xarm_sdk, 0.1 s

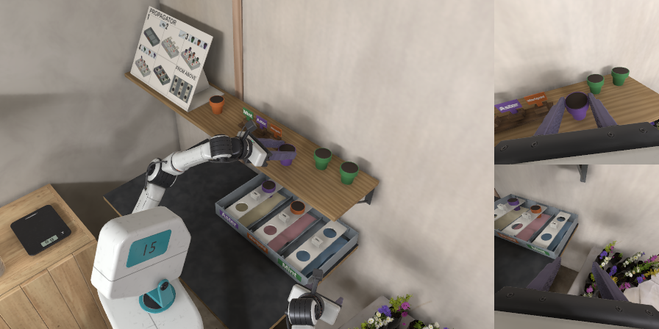R 483 -251 1058, 65 28 -71, 38 -92 0, 77. L 618 119 1297, 90 -6 -42, -7 -100 0, 56. Base. Camera -77 -660 2153, 43 61 -66, 82 -57 -1
right.set_servo_cartesian([483.3, -251.1, 1058.3, -179.6, -45.1, 22.3])
right.set_gripper_position(509)
left.set_servo_cartesian([617.7, 119.4, 1296.7, -180.0, -64.9, -4.0])
left.set_gripper_position(375)
base.move(0.0, 0.0, 0.0)

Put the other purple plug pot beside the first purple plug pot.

right.set_servo_cartesian([483.1, -251.1, 1058.5, -179.6, -45.1, 22.3])
left.set_servo_cartesian([596.5, 121.7, 1299.3, -180.1, -65.0, -3.8])
left.set_gripper_position(344)
